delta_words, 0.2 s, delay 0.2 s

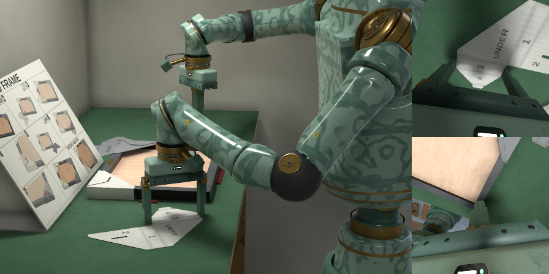R -22 456 1702, 0 100 0, -54 0 84, 0. L -66 558 1298, 0 100 0, -94 0 -34, 101. Base. Camera 570, 0 29 96, 100 0 0

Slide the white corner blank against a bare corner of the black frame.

R right 7 down 7 near 48 tipnear 3 tipleft 4 L up 16 tipaway 0 close 11 B500500500
